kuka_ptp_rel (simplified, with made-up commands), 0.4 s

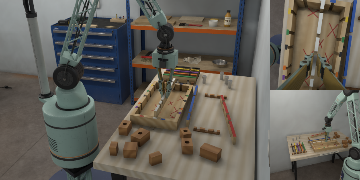R joints 51 18 131 0 31 -75, 361 -403 934, 0 0 -100, 42 -91 0, 11. Torso joints 21. Base. Camera -787 -1360 1682, 62 65 -44, 71 -71 -4

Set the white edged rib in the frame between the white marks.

PTP_REL {A1 0.01, A2 0.84, A3 0.43, A4 -0.01, A5 -1.27, A6 0.00}
GRIP(0.0)
